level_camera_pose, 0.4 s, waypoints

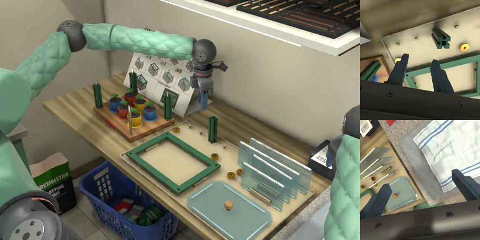R 379 612 674, 15 94 31, 39 23 -89, 110. L 81 762 1275, 0 100 0, 22 0 -97, 41. Base. Camera 920, 0 55 84, 100 0 0
R595653418515594531539523411110 L520690569500600500522500403041 B500500500

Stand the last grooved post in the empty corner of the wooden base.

L531693561500600500547500412041
